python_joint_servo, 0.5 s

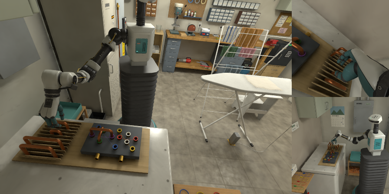R joints 33 38 85 31 -87 10, 532 -495 145, -10 3 -99, 96 -26 -11, 27, tips 15 26 124, 24 68 125, 6 68 125, -10 41 66, -21 39 59. Torso joints 390. Base. Camera 1068 -203 695, -77 21 -61, 20 98 8
arm.servo_j([0.574, 0.670, 1.477, 0.536, -1.527, 0.178])
arm.gripper.move(0.027)
arm.move_thumb(0.015, 0.026, 0.124)
arm.move_index(0.024, 0.068, 0.125)
arm.move_middle(0.006, 0.068, 0.125)
arm.move_ring(-0.010, 0.041, 0.066)
arm.move_little(-0.021, 0.039, 0.059)
torso.move(0.390)
base.move(0.000, 0.000, 0.000)

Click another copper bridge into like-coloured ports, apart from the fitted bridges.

arm.servo_j([0.786, 0.685, 1.129, 0.524, -1.597, -0.030])
arm.move_index(0.023, 0.068, 0.125)
arm.move_ring(-0.010, 0.041, 0.065)
arm.move_little(-0.022, 0.039, 0.059)
